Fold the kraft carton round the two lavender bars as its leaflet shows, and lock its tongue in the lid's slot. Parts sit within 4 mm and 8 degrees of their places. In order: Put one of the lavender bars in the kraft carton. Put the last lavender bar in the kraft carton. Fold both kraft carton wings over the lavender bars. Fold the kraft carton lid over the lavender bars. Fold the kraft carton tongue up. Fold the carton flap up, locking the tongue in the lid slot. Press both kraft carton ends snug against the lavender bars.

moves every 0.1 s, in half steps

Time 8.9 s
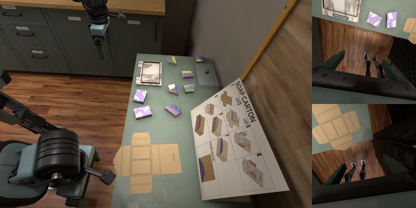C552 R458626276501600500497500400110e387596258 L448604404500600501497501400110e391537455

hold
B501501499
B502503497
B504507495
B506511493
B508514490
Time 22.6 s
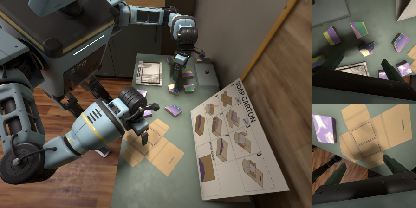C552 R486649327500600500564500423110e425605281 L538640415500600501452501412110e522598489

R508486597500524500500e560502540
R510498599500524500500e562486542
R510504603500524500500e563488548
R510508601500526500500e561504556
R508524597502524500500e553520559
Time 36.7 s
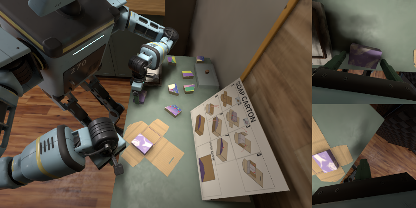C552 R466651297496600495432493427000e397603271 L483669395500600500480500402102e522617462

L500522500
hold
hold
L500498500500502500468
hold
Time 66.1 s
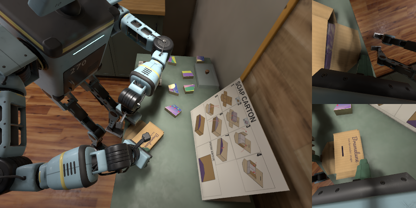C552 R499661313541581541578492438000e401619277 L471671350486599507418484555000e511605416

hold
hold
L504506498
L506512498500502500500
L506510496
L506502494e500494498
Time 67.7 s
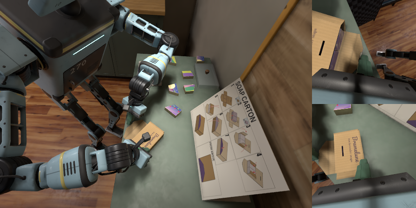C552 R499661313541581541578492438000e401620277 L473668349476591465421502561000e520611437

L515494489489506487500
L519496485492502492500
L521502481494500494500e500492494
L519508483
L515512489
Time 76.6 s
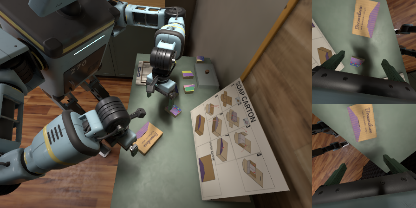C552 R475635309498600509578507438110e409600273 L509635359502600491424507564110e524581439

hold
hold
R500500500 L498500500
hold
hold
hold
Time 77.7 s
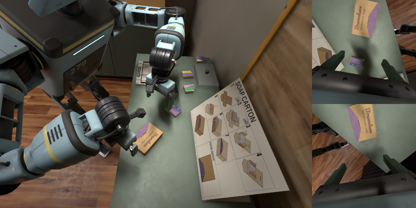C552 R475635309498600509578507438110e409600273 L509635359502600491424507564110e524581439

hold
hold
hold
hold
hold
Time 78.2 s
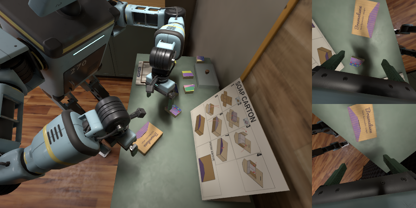C552 R475635309498600509578507438110e409600273 L509635359502600491424507564110e524581439

done
